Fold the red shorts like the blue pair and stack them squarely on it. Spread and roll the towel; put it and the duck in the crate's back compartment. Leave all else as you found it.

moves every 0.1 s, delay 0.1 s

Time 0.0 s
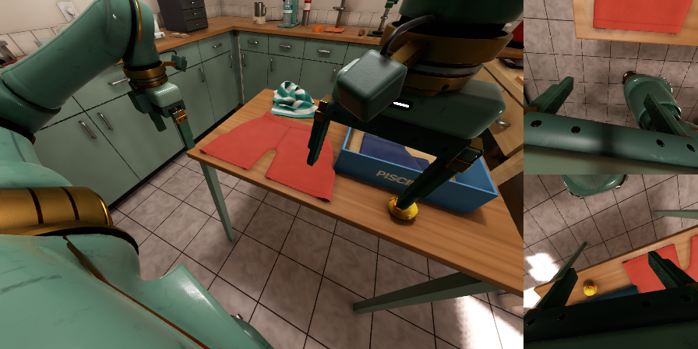C548 R538547292500600501421500561110e591497243 L453567342500600500579500438110e393543313 E538548

hold
B500502499
B501507496
R499500500 L499500500 B502514493
B504522489
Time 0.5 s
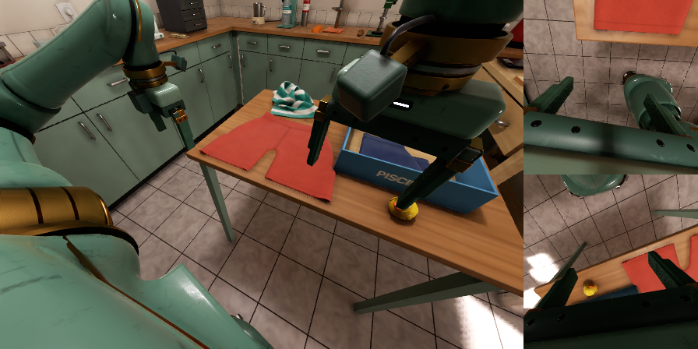C548 R538547292500600501421500561110e591497243 L453567342500600500579500438110e393543313 E538548

B505529486
B506536482
B507542479
B508547476
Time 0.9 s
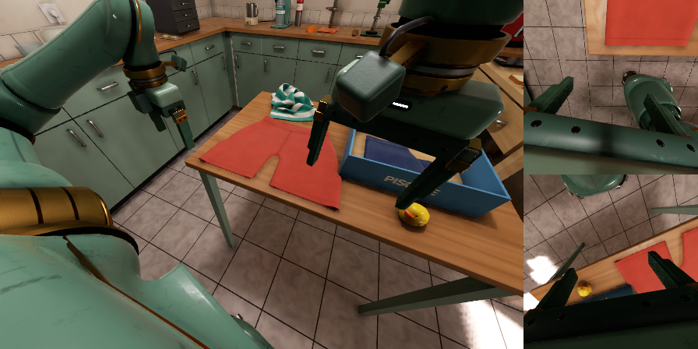C548 R538547292500600501421500561110e591497243 L453567342500600500579500438110e393543313 E538548

B509552474
B510556472
B510560470
R500499500 B511562469
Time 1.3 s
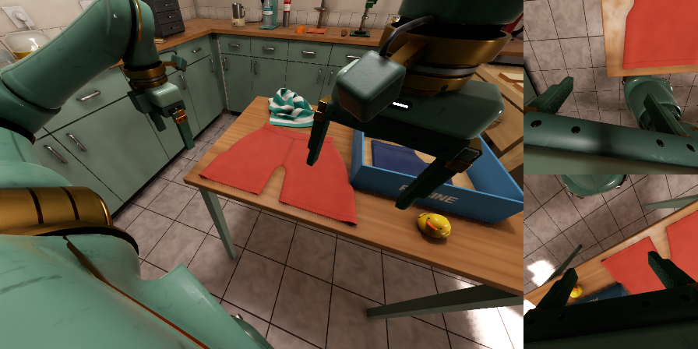C548 R538547292500600501421500561110e591497243 L453567342500600500579500438110e393543313 E538548

B511563469
B511564468
B511564468
B511563469
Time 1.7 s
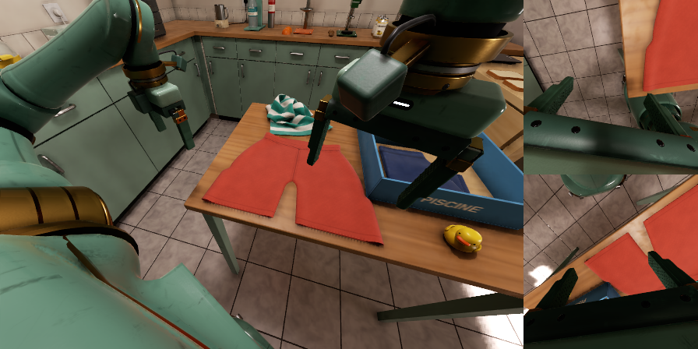C548 R538547292500600501421500561110e591497243 L453567342500600500579500438110e393543313 E538548

B511560470
B510557471
L501499499 B509554473
B508549476
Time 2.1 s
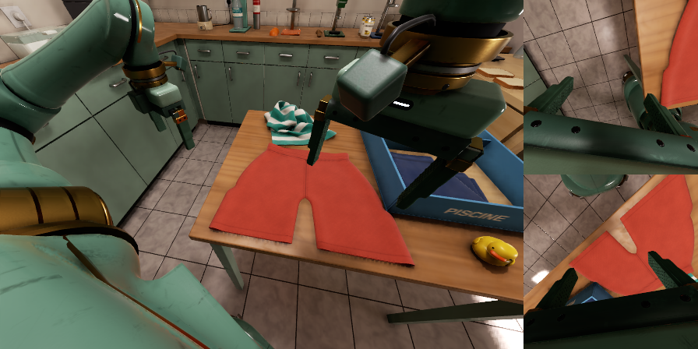C548 R538547292500600500421500561110e591497243 L453567342500600500579500438110e393543313 E538548

B507544479
B506538481
B505531484
B504524488
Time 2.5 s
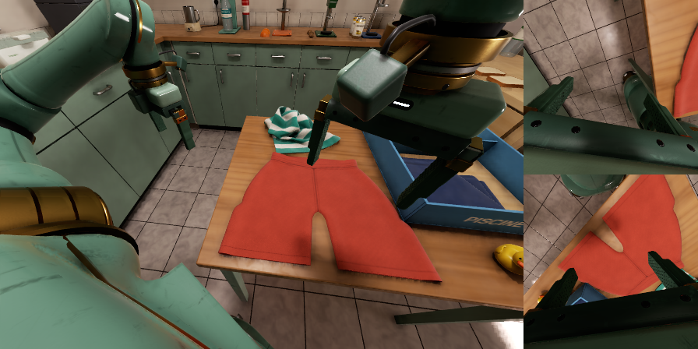C548 R538547292500600500421500561110e591497243 L453567342500600500579500438110e393543313 E538548

B503517492
B502510495
hold
hold
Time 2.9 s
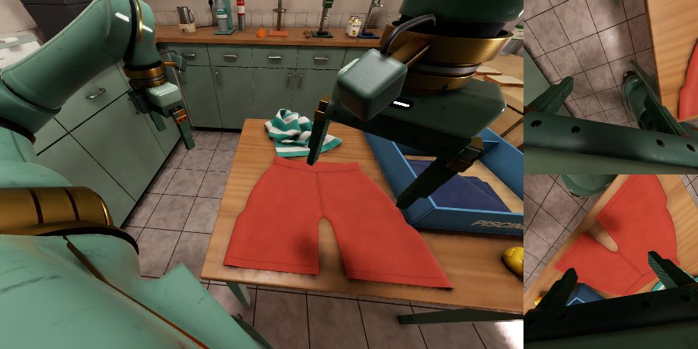C548 R538547292500600500421500561110e591497243 L453567342500600500579500438110e393543313 E538548

hold
hold
hold
E493500
E471498
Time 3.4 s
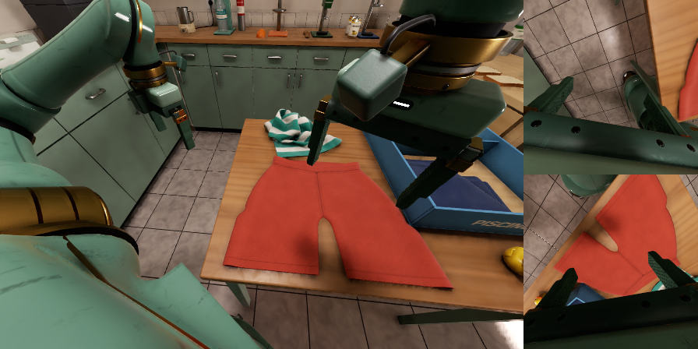C548 R538547292500600500421500561110e591497243 L452567342500600500579500439110e393543312 E537548

E439496
E408494
E391493
E394493
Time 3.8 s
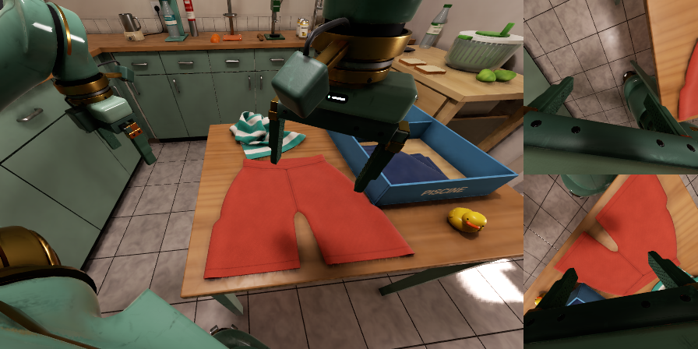C547 R518548299500600501406500533110e584497269 L421567320500600500594500466110e374543273 E519547

E418494
hold
hold
hold
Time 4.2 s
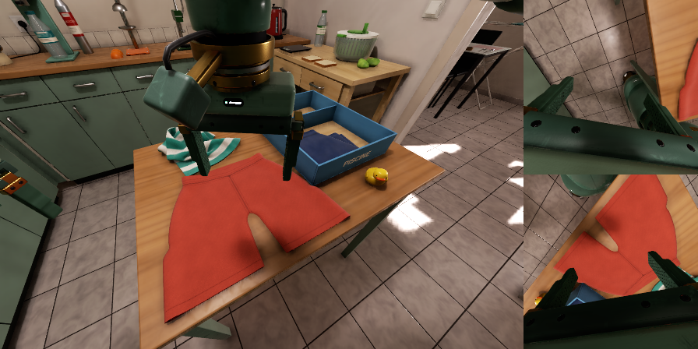C546 R499548299500600501400500506110e571497289 L400568293500600500600500494110e368543235 E503546

hold
hold
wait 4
L500501500500499499500
L499502500500497498500
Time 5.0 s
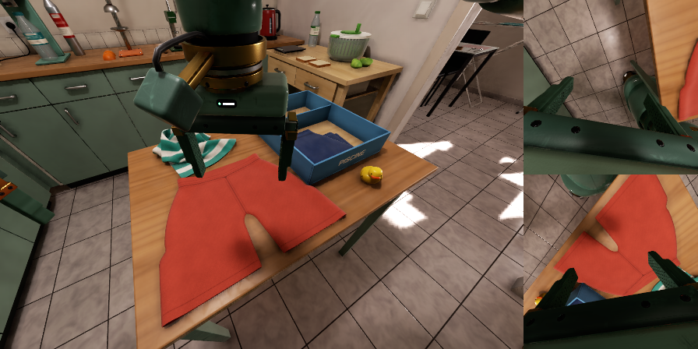C546 R498548299500600501400500505110e570497289 L400568292501600500600499495110e368544233 E503546

L499503500500496497500
L499504501500495496500e501508498
L499505502500494496500e501510500
L500506502500494495500e501511499
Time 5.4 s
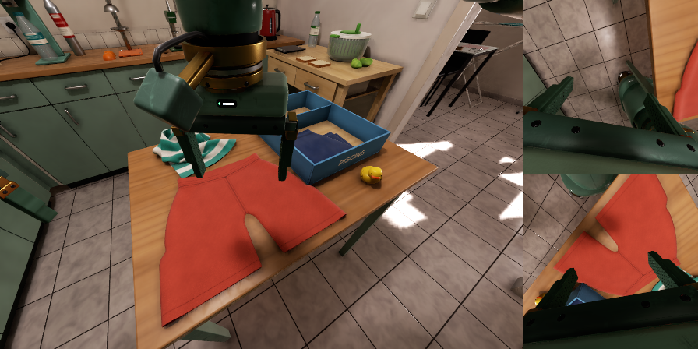C546 R498548299500600501400500505110e570497289 L399570292506600500600494502110e368546233 E503546

L501508503499493494500e501513499
L502509504499492493500e502514501
L504510506499492492500e502516502
L506512508499492491500e503518504
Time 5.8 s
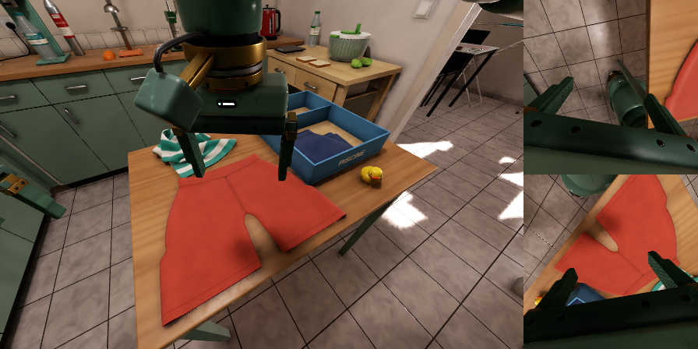C546 R498548299500600501400500505110e570497289 L400574294516599499598485513110e368552233 E503546

L508513510499493491500e504520506
L511512512499493491500e505520509
L515512514499493490500e507521514
L519512517498494490500e508521517
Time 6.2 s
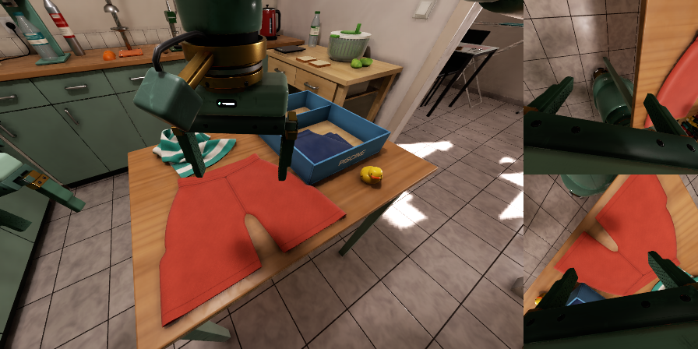C546 R498548299500600501400500505110e570497289 L404579299529596500593472524110e370560237 E503546

L522511520498496490500e509519521
L526509521498497491500e510518524
L530508523498498491500e511515527
L533505525498499493500e513512531
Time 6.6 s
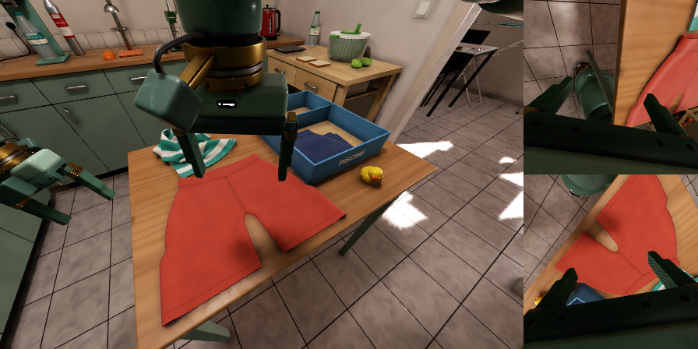C546 R498548299500600501400500505110e570497289 L414583308542591497587461530110e374567247 E503546

L536502525498500495500e514508534
L539499523497501496500e514503535
L541498520497501498500e514497535
L541496517497501500500e514492534
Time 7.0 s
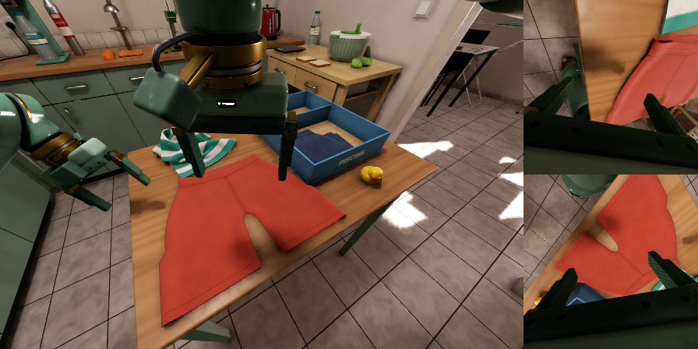C546 R498548299500600501400500505110e570497289 L430584318546589492585459532110e380568262 E503546

L539494515497501502500e514487533
L536493514497501504500e514483532
L532493513498500506500e514479529
L528493512499500507500e513476526
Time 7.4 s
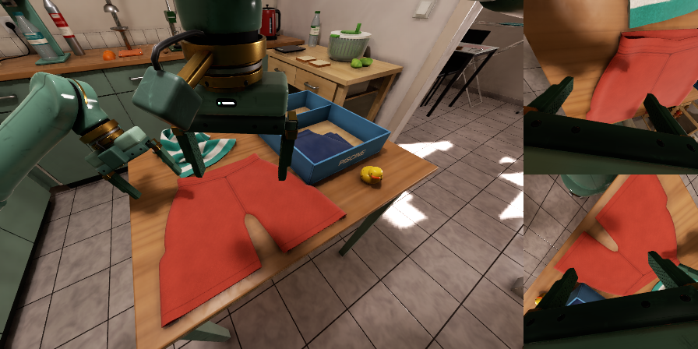C546 R498548299500600501400500505110e570497289 L445582324540591487588466533110e386561276 E503546

L524493511500499508500e513474524
L520494510501498510500e512472521
L515493510502497510500e511471517
L510493510502496510500e510470514
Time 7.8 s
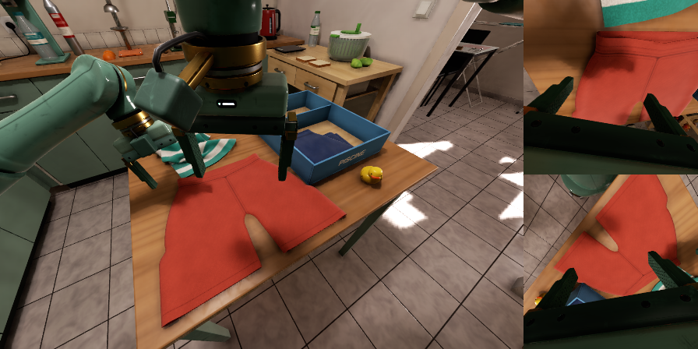C546 R498548299500600501400500505110e570497289 L453580329528595488591478536110e392549285 E503546

L505493510503496510500e509471511
L502493510503496510500e509472509
L499492509503495510500e508473506
L497492508504495509500e506475504
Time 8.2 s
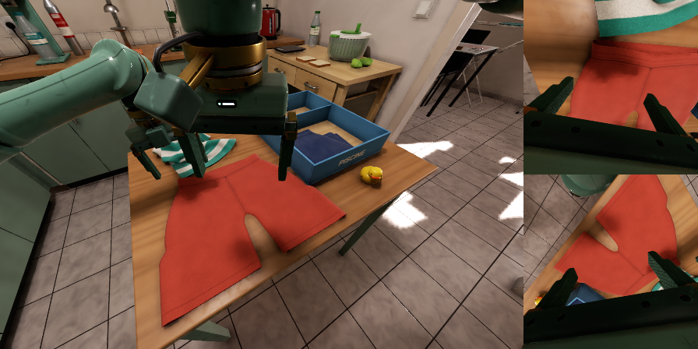C546 R498548299500600501400500505110e570497289 L454577334514599493591490541110e396537290 E503546

L495493508504495508500e505478502
L495494507503496507500e505479501
L495493506503496506500e505483501
L495494504503496505500e503487500
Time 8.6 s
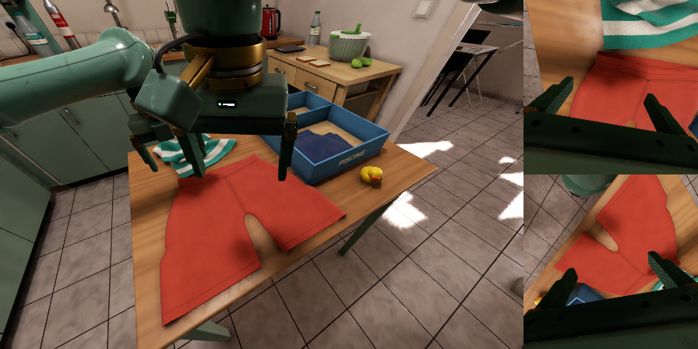C546 R498548299500600501400500505110e570497289 L452575337504600498588498547110e398529290 E503546

L496496504502497504500e502491500
L497497502e502493500
hold
L500498500
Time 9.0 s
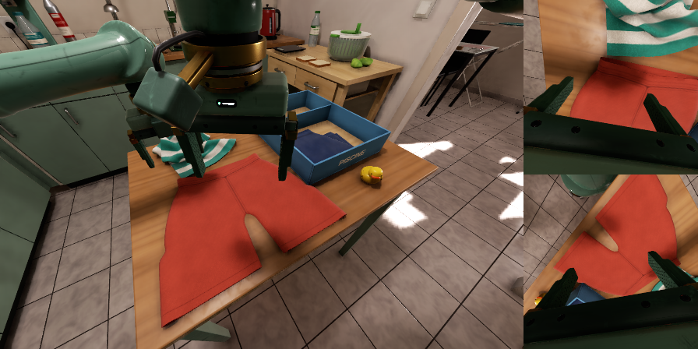C546 R498548299500600501400500505110e570497289 L450573338500600500587500550110e398525290 E503546

hold
hold
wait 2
L500499499
L500499499
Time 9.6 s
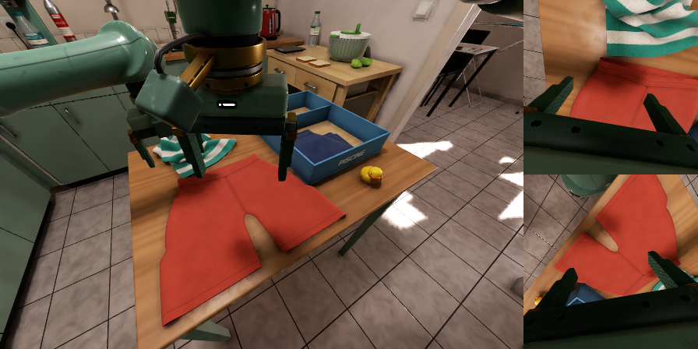C546 R498548299500600501400500505110e570497289 L450573338500600500587500549110e398526290 E503546

hold
L500499498
L500499499
hold
R499500499500501500497 L500499500500500500497
R496503496500507500500 L500501499
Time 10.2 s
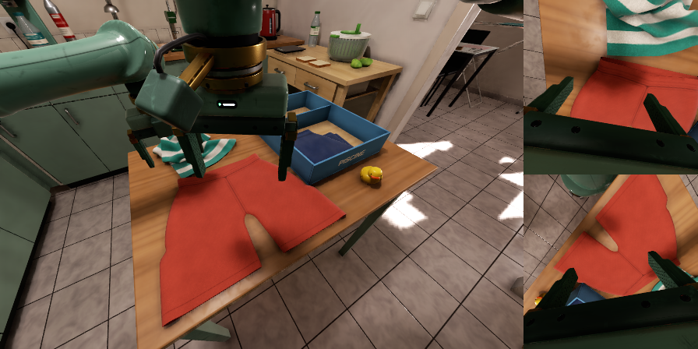C546 R498548299500600501400500506110e570497289 L450573338500600500587500550109e398525290 E503546

R492507493500514500497 L500503499501500500496
R490509491500518500500 L500504499
R490509491500519500497 L500503499500500500497
R490509491500518500500 L500503499
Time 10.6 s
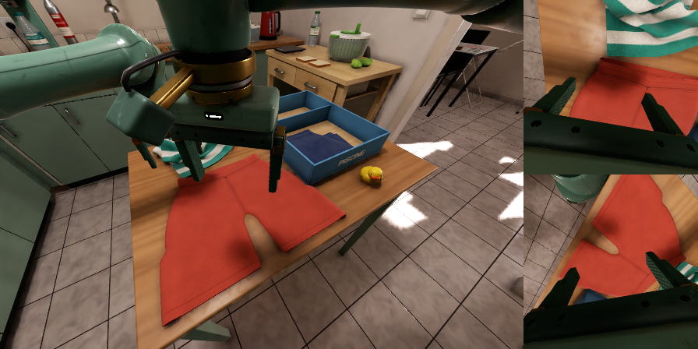C546 R495551296500600500403500526100e567499290 L450575338500600500587500550100e398526290 E503546

R490509491500518500497 L500504499500500500496
R490509491500518500500 L500504499
R490509491500518500497 L500504500500500500497
R491509491500518500500 L500503500
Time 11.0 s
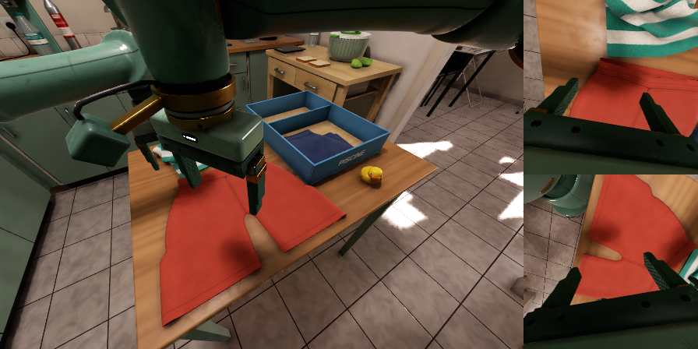C546 R491555293501600500414500551094e562501292 L450577338500600500587500550093e398527290 E503546

R491509491500518500497 L501503499500500500496
R490509491500518500500 L501504499
R490509491500518500497 L500504499500500500497
R490509492500518501500 L500504499
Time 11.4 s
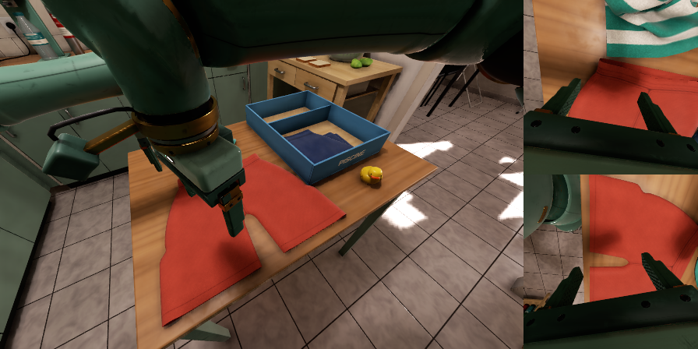C546 R487559289501600500430500572088e558503292 L450578338500600500587500549086e398528290 E503546

R490509491500518501497 L500503499500500500497
R490509491500518500500 L500503500
R490508491500518500497 L500503500500500500496
R490509491500518500500 L500504499
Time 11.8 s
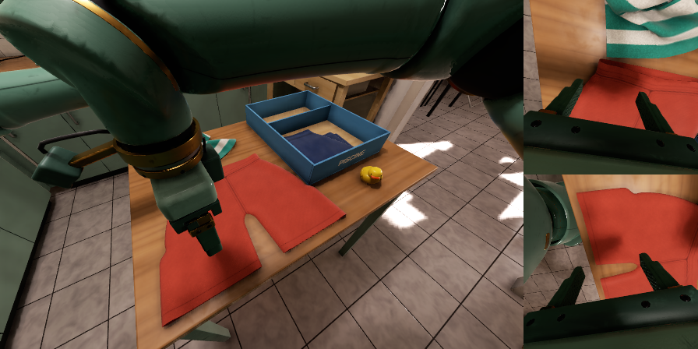C546 R482563286500600500452500588082e554506293 L450580338500600500587500549079e398529290 E503546

R490509491500518500497 L500504499500500500497
R490509491500518500500 L500503499
R490509492500518500496 L500503500500500500496
R492510492500518500500 L500504500
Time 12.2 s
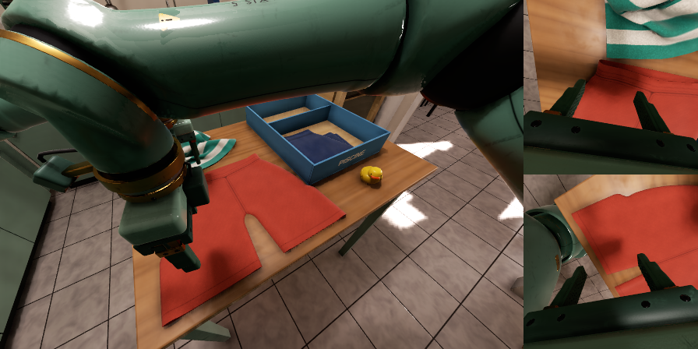C546 R478567282500600500477500597075e549509293 L450582338500600500587500549072e398530291 E503546

R493510492500519500497e492510503 L500504499501500500497
R494511491500518500500e492511502 L500504499
R495511491500518500496e493510502 L500503500500500500497
R495510491500518500500e492509501 L501503499
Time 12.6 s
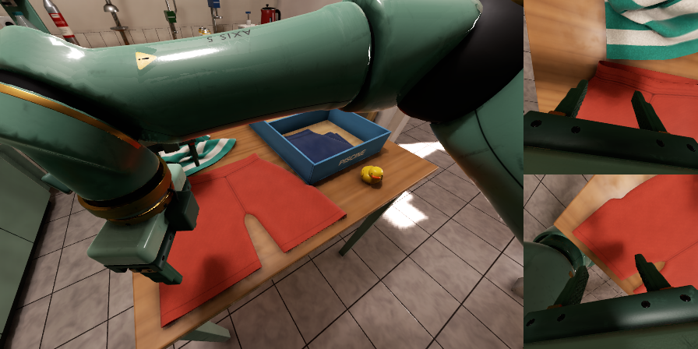C546 R475572279500600500504500600068e545512293 L450583338500600500587500549066e397531290 E503546

R495511491500518500496 L501504499500500500496
R494511492500518500500 L500503500
R494512492501518500496 L500504499500500500497
R494511492501519500500 L500504499
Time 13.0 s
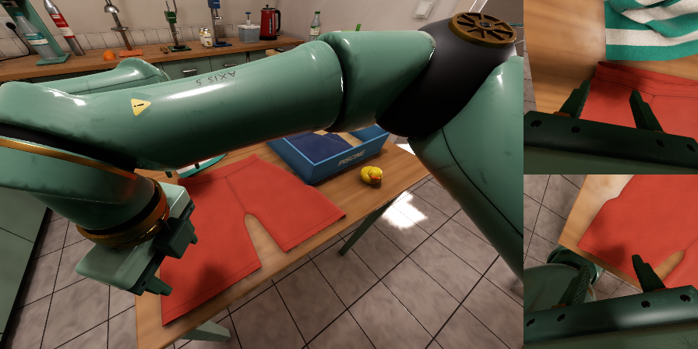C546 R473577276500600500530500595060e542516294 L450585338500600500587500549059e397532291 E503546

R495511491500519500496 L500503499500500500496
R495511491500518500500 L500503500
R495511491500518500496 L500504500500500500497
R494511492500518500500 L500504499
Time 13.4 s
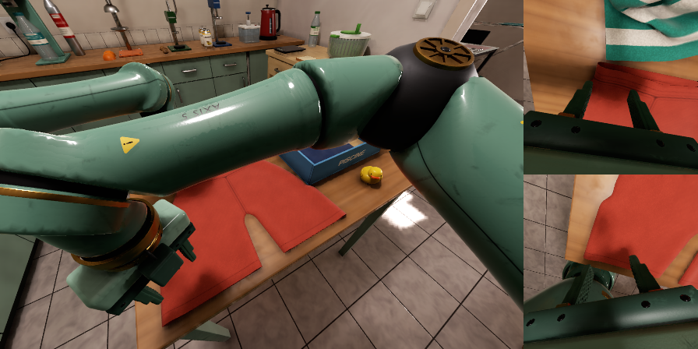C546 R470582272500600500555500583052e538520294 L450587338500600500587500549052e397533291 E503546

R494510492500518500496 L500503499500500500496
R494510492500518500500 L500503499
R494511491500518500496 L500503500500500500497
R495511491500518500500 L500504499
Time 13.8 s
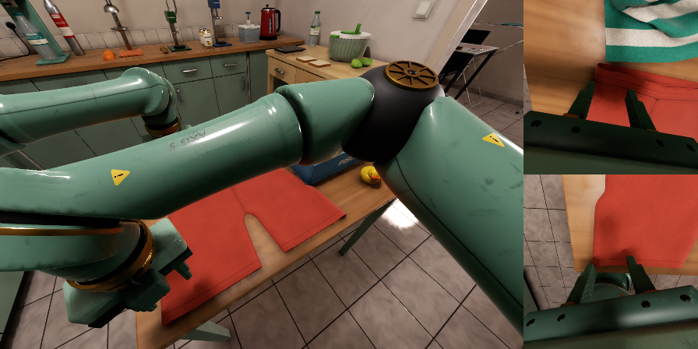C546 R468587269500600500575500566044e535524294 L450589338500600500587500549045e397534291 E503546

R495510492500517500500 L501504499
R497506495500511500500
R499502498
L500499500
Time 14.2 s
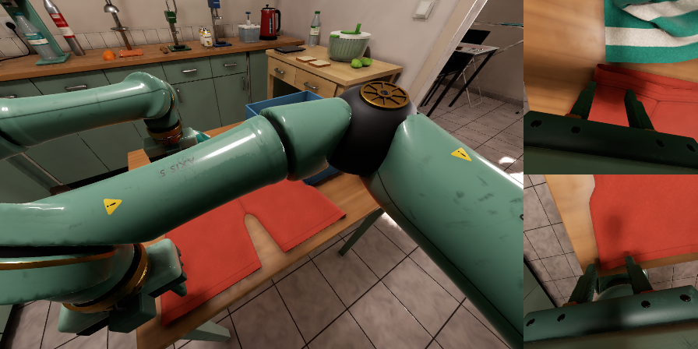C546 R466590267500600500587500550045e533527293 L450590338500600500587500549045e397535291 E503546

hold
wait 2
R500504499 L497504499
R499508499 L495508499
R499510499e497513501 L494510499
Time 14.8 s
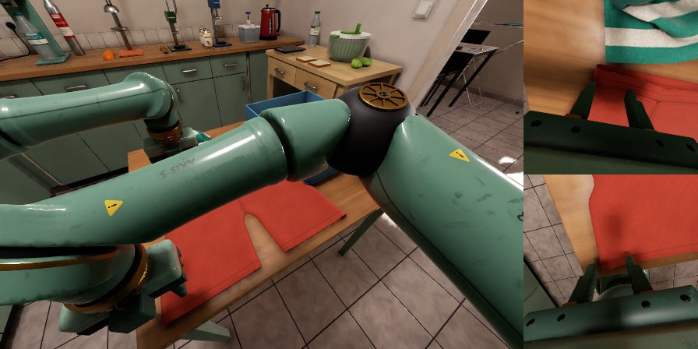C546 R466592266500600500587500550045e532528293 L449592338500600500587500549045e397536290 E503546

R499510499e499518502 L494510500
R499510498e500529503 L494510500
R498510499e499536502 L494509499
R499508499e500529501 L496507499
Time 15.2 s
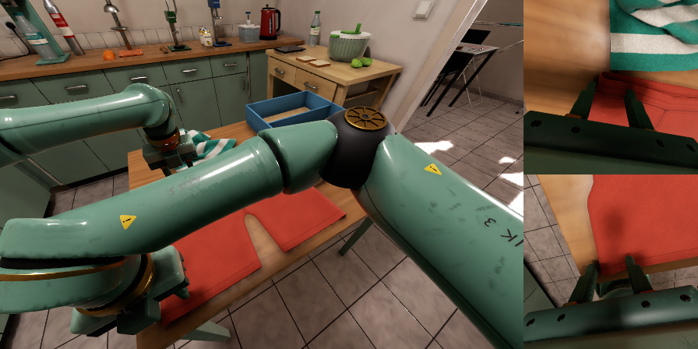C546 R465596266500600499587500550045e532539294 L447596338500600500587500549045e395538289 E503546

R500505499e500515500 L499505500
R500503499e500507499 L500503499
R500503499e500505499 L500503499
R500502500
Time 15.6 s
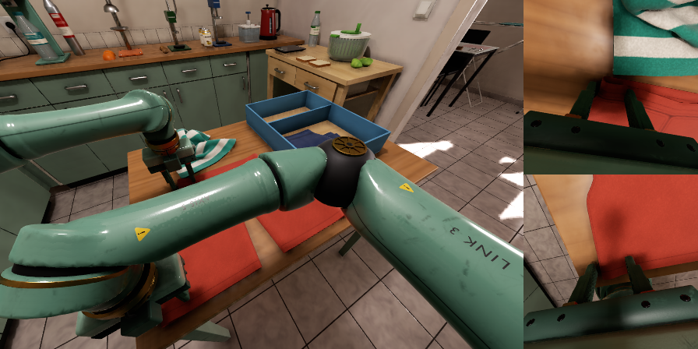C546 R465598266500600500587500550045e532544294 L446598338500600500587500549045e395539289 E503546

hold
hold
hold
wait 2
R500501499 L501501500
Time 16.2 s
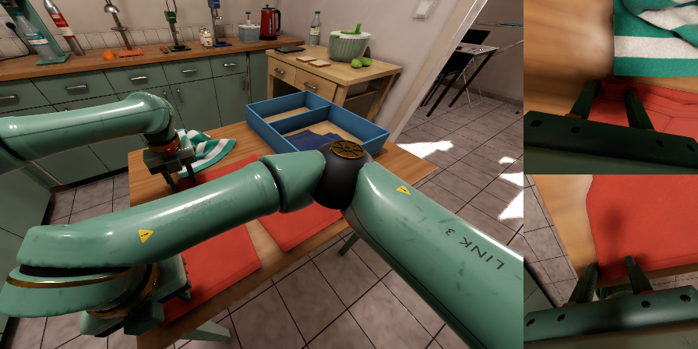C546 R465599266500600500587500550045e532544294 L446599338500600500587500549045e395539289 E503546

R500503499 L500503499
R500503499 L500503499
R500503500 L500503499
hold
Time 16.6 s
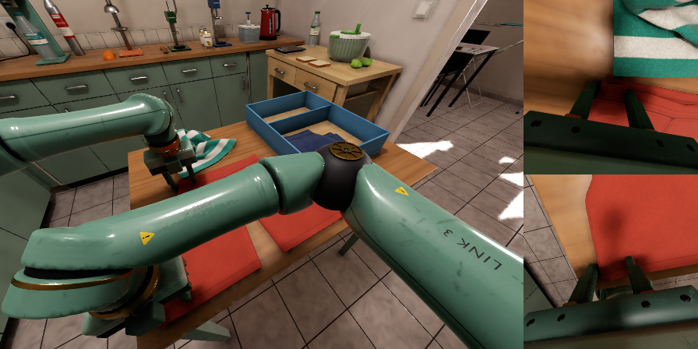C546 R465600266500600500587500550045e532545294 L446600338500600500587500549045e395540289 E503546

hold
hold
R500501499
R500502499
R500502500
R500503500
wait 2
R500503500500500501495 L500503499500500500495
